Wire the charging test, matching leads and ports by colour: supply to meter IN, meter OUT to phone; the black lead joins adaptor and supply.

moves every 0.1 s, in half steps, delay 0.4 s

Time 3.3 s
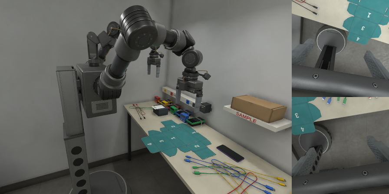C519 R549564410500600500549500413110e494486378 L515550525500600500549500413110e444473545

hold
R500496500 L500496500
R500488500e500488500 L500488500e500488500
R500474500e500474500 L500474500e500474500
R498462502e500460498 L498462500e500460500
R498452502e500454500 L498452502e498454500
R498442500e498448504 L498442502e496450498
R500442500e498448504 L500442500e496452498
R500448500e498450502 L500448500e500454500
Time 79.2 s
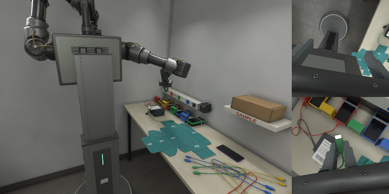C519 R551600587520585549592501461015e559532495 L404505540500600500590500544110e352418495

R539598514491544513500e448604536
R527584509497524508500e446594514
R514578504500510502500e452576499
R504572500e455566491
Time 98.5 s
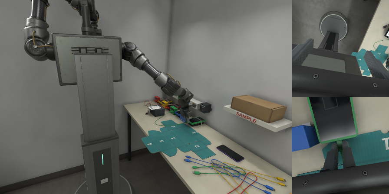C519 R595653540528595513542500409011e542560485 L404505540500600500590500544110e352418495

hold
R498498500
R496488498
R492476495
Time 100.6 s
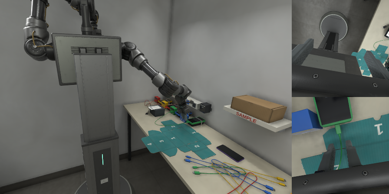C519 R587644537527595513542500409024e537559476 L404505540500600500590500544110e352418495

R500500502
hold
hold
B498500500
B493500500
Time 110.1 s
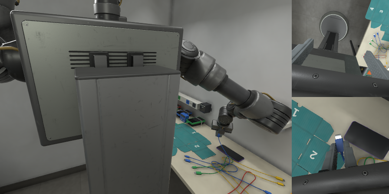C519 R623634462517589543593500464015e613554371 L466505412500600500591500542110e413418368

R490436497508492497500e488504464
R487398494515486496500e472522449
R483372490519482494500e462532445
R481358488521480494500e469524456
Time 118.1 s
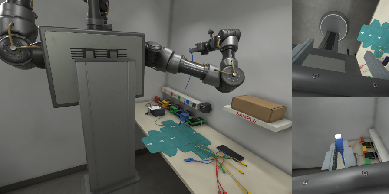C519 R575504518450525583585500552015e595532416 L439505467500600500590500543110e388418420

hold
hold
hold
hold
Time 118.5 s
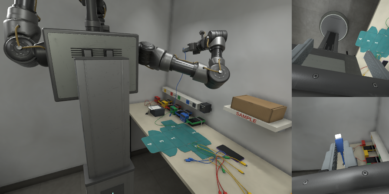C519 R568504531449525582585500552015e588532431 L433505480500600499590500544110e381418434

hold
hold
hold
hold
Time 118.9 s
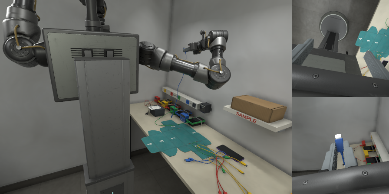C519 R569504529449525583585500552015e587532432 L434505478500600500590500544110e381418434

hold
hold
R494520497498500498500
R489544491494498497500
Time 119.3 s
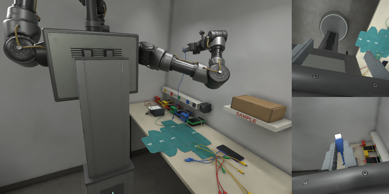C519 R569504530449525582585500552015e587532432 L433505479500600500590500544110e381418434

R480582480491498495500
R475612471489498493500
R469634470487500491500
R466638478485502490500
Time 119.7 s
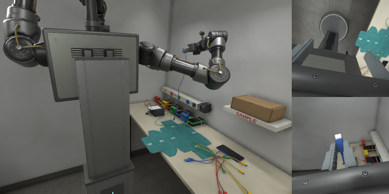C519 R568506529449526582585500552015e587532432 L433505479500600500590500544110e381418434

R462638496481510490500
R458640515477518489500e464564496
R456638531477526489500
R455636539477530489500
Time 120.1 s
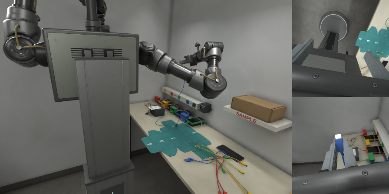C519 R563528525450534580585500553015e581542424 L433505479500600500590500544110e381418434

R457634540477532489500e482540518
R458634538475532491500
R456632533475532493500e485542541
R456632535474534495500e484546553
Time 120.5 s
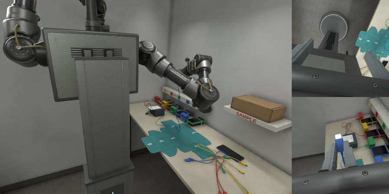C519 R555556528464548580591500541015e574554423 L433505479500600500590500544110e381418435

R464634536474536495500e479550562
R478632536472540497500e470558571
R510628533468550500500e479548582
R545622531465562504500e516504594
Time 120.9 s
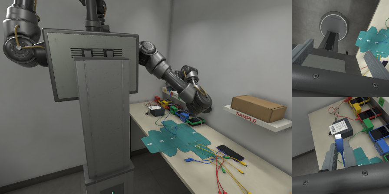C519 R546582536483562576598500521015e570564429 L433505479500600500590500544110e381418434

R577618529463574508500e548470614
R592614526462580512500e564440632
R598612525464584516500e540452633
R596610525470584519500e501486615
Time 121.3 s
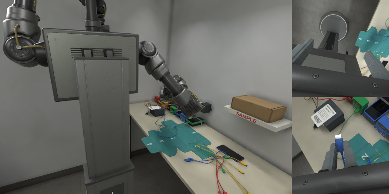C519 R544607543505576564600501491015e564575442 L433505479500600500590500544110e381418434

R586610524478580518500
R572606520486572515500
R553584516495556508500
R535558510500538502500
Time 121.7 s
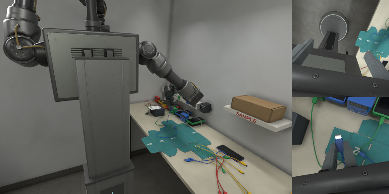C519 R562630548525590535581501441015e572568465 L434505479500600500590500544110e381418434

R516530504502518500500
R504512500
hold
R498498500500500500500
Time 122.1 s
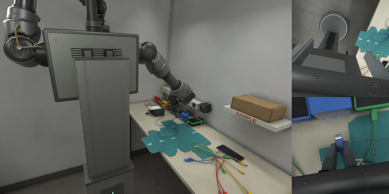C519 R575649553528595514547499412015e566572479 L433505479500600500590500544110e381418434

hold
hold
R506504501
R514506502
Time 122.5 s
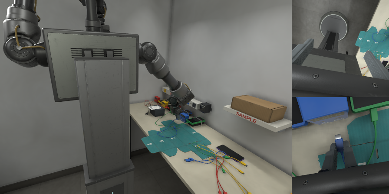C519 R576652553529595514543500409015e565573480 L433505479500600500590500544110e381418434

R528508503
R534510504500500502500
R534508506
R527504507
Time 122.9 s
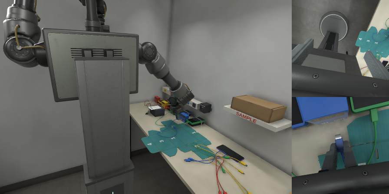C519 R577652553529595513542500409015e564573481 L433505479500600500590500544110e381418434

R523502509
R521500508500500498500
R519500508502500496500
R521500510
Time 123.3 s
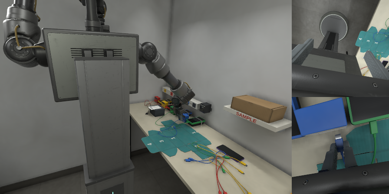C519 R583654554528595513542500409015e566571482 L433505479500600500590500544110e381418434

R521500512502500496500
R523500513
hold
hold
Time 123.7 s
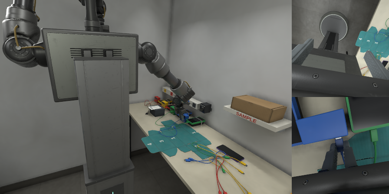C519 R586654555528595514543500410015e566570484 L433505479500600500590500544110e381418434

hold
hold
R513500509
R511500507
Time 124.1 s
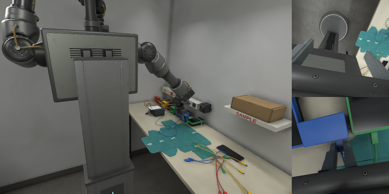C519 R587654556528595513543500409015e566570485 L432505479500600500590500544110e381418434

R506500505502500498500
R502500502500500500500
R498500500
R496500500500500500500
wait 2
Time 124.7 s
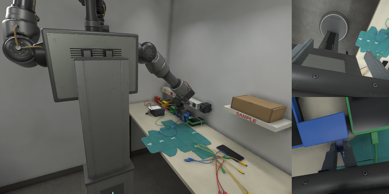C519 R587654556528595513542500409015e566570484 L433505479500600500590500544110e381418434

R496500498500500502510
R496500500500500502509
hold
R498498500
R498496498
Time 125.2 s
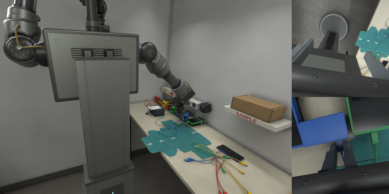C519 R587654556529595513542500409015e566570484 L434505479500600500590500544110e381418434

R494486495
R487472492500498500500
R468460482500490500500
R453458471500478500497e517494460
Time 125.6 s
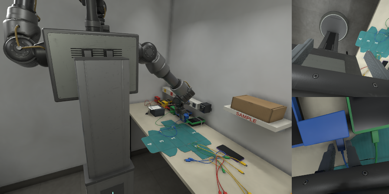C519 R586654556528595513542500409024e566570484 L433505479500600500590500544110e381418434

R450472458500458500500
R457488451500438500500
R464502448498422500500
R468504448500416500500
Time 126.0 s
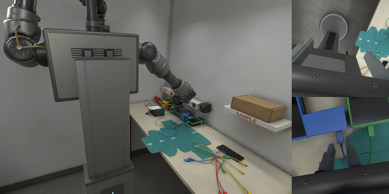C519 R584649554527595514544501410024e567570482 L433505479500600500590500544110e381418434

R470506448500414500500
R470506446500414502500
R470504448500416500500
R469504450500420500500
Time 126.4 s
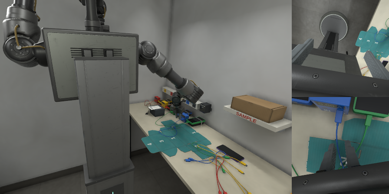C519 R574646544519595524579500438021e574566469 L433505479500600500590500544110e381418435

R476502461500438500500
R485502474500458500500
R494502485500478500500
hold
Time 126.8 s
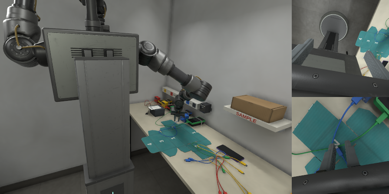C519 R569647534503595531600500491021e581557457 L433505479500600500590500544110e381418435

hold
hold
R498510500
R498524500
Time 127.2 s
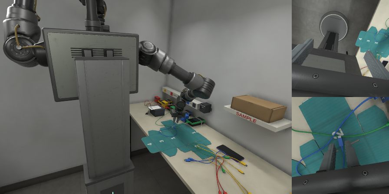C519 R566648529495595531599500517021e583552454 L433505479500600500590500544110e381418435

R496540500
R496550500
R498546500
R498536498
R498522498
